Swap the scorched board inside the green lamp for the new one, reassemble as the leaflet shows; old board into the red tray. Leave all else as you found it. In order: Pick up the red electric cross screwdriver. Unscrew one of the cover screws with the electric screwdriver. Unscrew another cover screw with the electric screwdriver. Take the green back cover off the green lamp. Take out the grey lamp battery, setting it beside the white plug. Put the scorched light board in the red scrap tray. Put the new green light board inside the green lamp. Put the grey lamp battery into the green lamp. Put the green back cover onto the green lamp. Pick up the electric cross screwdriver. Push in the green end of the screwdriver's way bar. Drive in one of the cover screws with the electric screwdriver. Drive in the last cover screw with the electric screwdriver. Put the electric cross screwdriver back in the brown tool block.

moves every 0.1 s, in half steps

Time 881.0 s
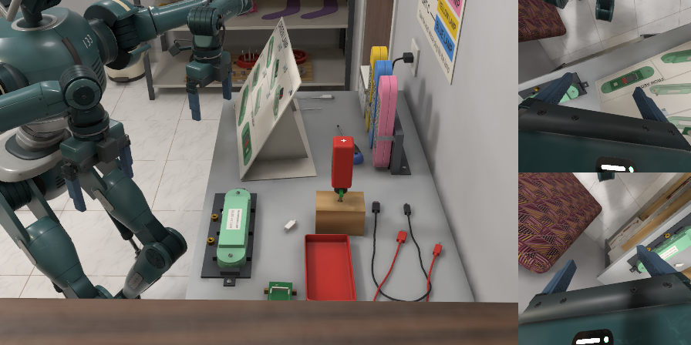C535 R419664470499600500556500583110e349619446 L462670562501600500557500582110e476627634

hold
R500494500 L500494500
R500480500e500482500 L500480500e500482500
R500464500e500464500 L500464500e500464500
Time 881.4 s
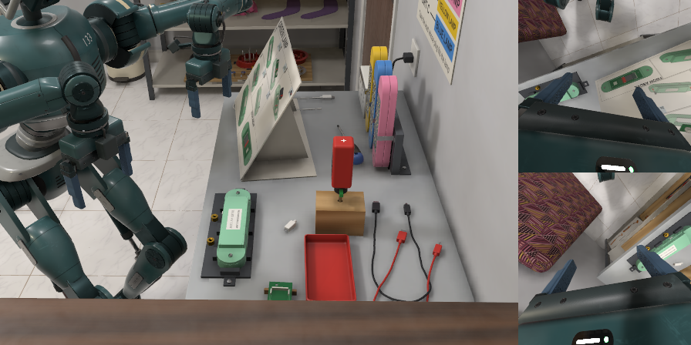C535 R419661470499600500556500583110e349618446 L462667562501600500557500582110e476626634

R500452500e500454500 L500452500e500454500
R500450500e501454502 L500450500e500454500
R501454502e501456502 L500454500e500456500
R500464500e500460500 L500464500e500460500
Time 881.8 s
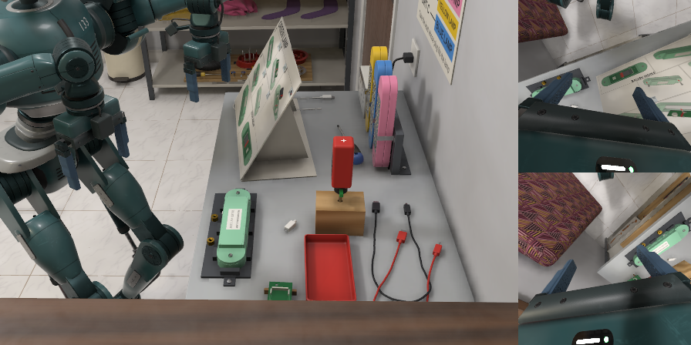C535 R419651470499600500556500583110e349608446 L462657562501600500557500582110e476616634

R500478500e499470498 L500478500e501470502
hold
hold
hold
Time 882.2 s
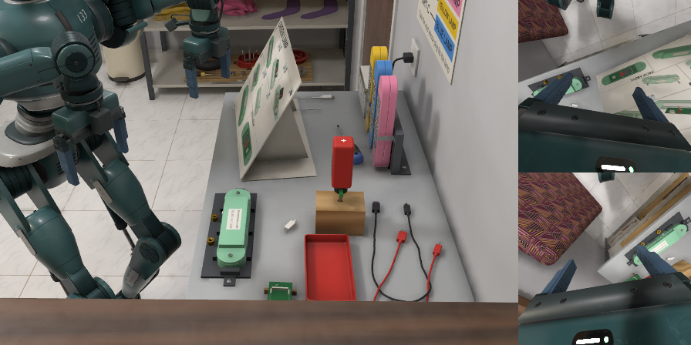C535 R419649470499600500556500583110e349604446 L462656562500600500557500582110e476612634

hold
hold
B502500503
B506500513
B513500527
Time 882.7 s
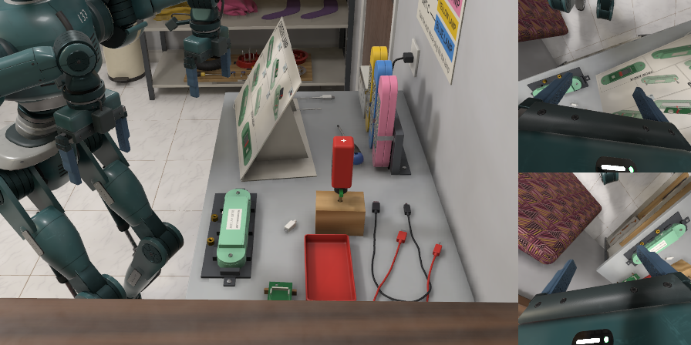C535 R421649470500600500555500584110e352604445 L463655563501600500555499583110e476612635

B521500542
B527500554
B531500563
B534500570
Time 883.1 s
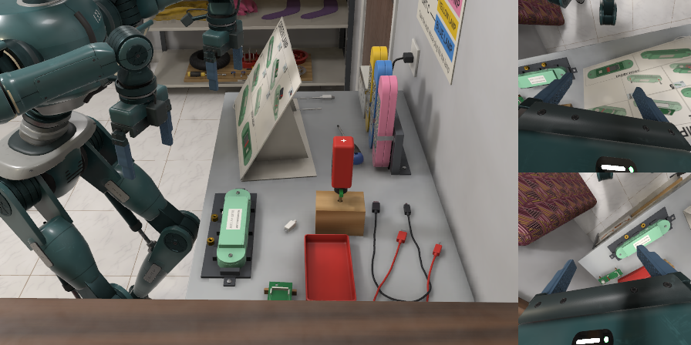C535 R445649475499600500542500591110e380604440 L473655573501600500542500591110e474612647

B536501574
B537501575
B536501572
B533501567
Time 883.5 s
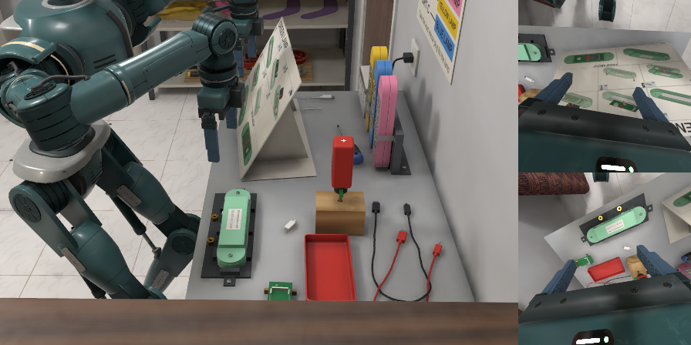C535 R479649488499600500521500598110e423604439 L484655590500600500521500598110e469612662

B528501559
B523500548
B517500535
B510500521
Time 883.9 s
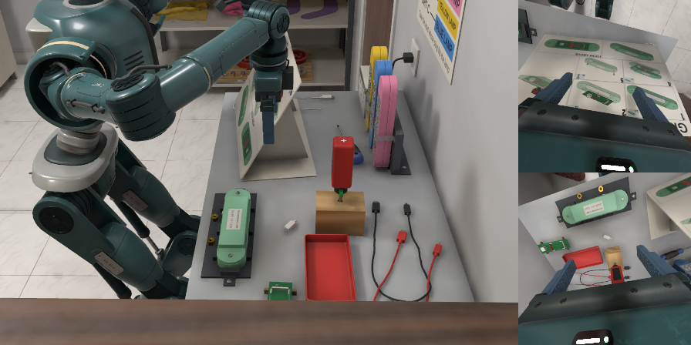C535 R499649502499600500506500600110e451604445 L489655603500600500507500600110e463612672

hold
hold
hold
hold
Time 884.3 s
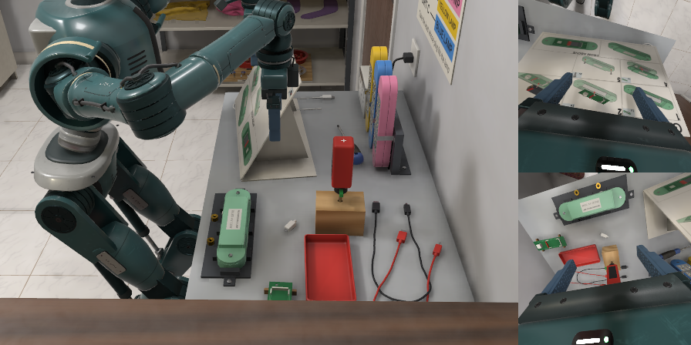C535 R500649503499600500505500600110e453604446 L489655604500600500505500600110e463612673

hold
hold
R513498500500516500460
R527498499500534500460
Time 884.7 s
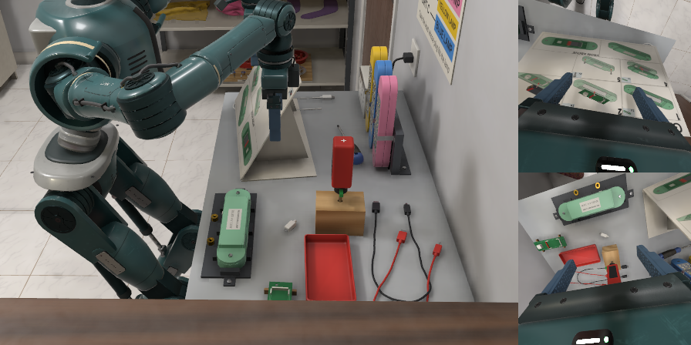C535 R501649503499600500509500600108e454604446 L489655604500600500505500600110e463612673

R543496499500550500460
R553496496500564500467
R559496497500572500500
R562494497500574500500
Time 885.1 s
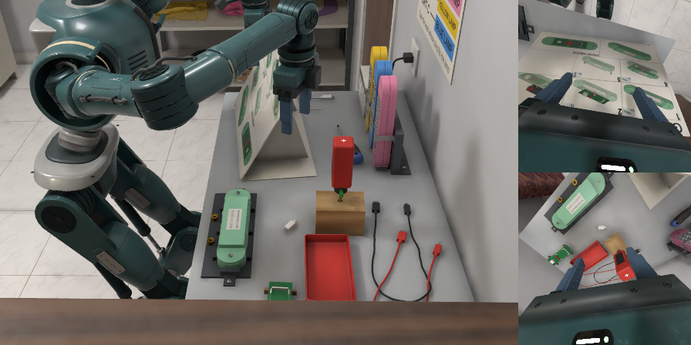C535 R510648502499600500545500589076e458603451 L489655604500600500505500600110e463612673

R563494499499574498500e526486536
R563494499499576498500e525486539
R562494497500576497500e525490539
R559498497502574499500e524494537
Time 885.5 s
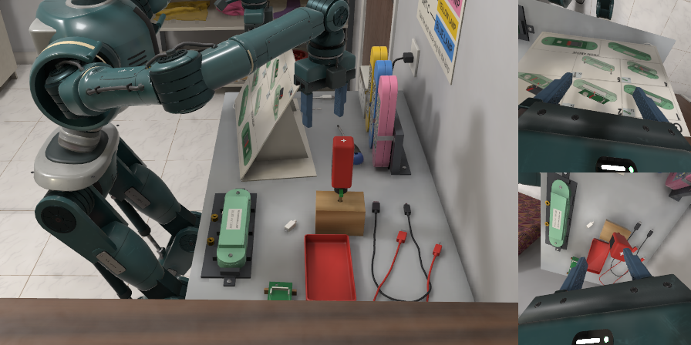C535 R524647502499600500586501552066e464601459 L489655604500600500505500600110e463612673

R547508498502568499500
R534520498499560498500
R522522498499546498500
R512518499500530500500
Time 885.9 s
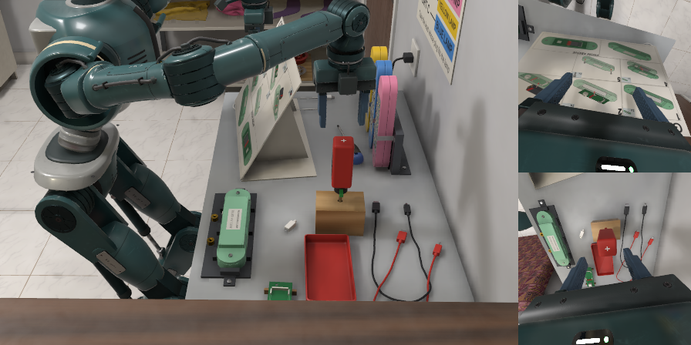C535 R533650501500600500600500503066e468602464 L489655604500600500505500600110e463612673

R504510499500514500500
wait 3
R500500500
hold
hold
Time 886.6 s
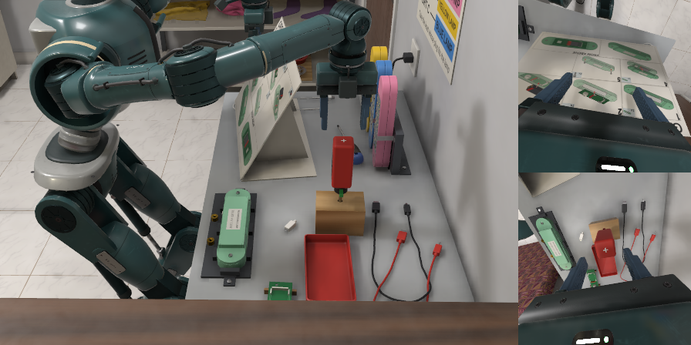C535 R534651501500600500600500496066e468602465 L489655604500600500505500600110e463612673

R501520502500506500500
R502542503500510500500
R503560500500508500500
R503568500
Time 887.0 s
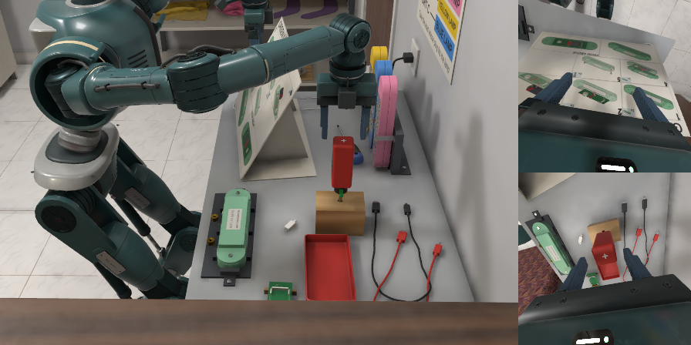C535 R534659501500600500600500492066e469605464 L489655604500600500505500600110e463612673

R500574500
R500570500
R500556500
R500538500
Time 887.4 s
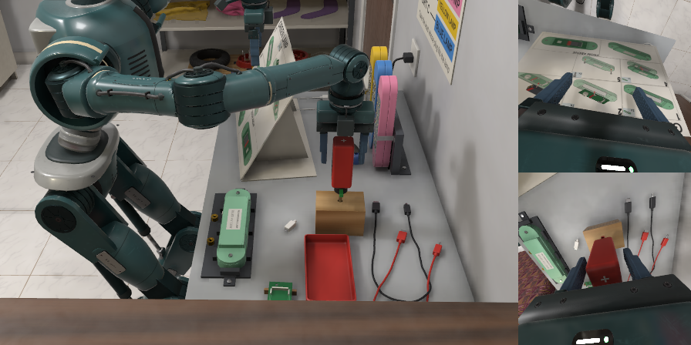C535 R534673501500600500600500491066e470612463 L489655604500600500505500600110e463612673

R500520500
hold
hold
R500500500500500500460
